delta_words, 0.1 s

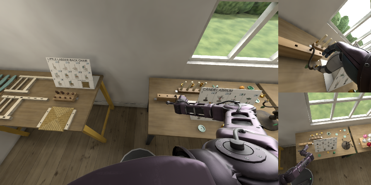R 314 690 391, 16 96 22, 54 -27 80, 36, tips 13 15 105, 20 64 105, 5 64 105, -9 34 55, -18 33 50. Base. Camera 839, 0 82 57, 100 0 0

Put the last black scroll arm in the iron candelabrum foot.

R right 1 down 10 open 1t500500500i500500500m500500500l501500499 B500500500
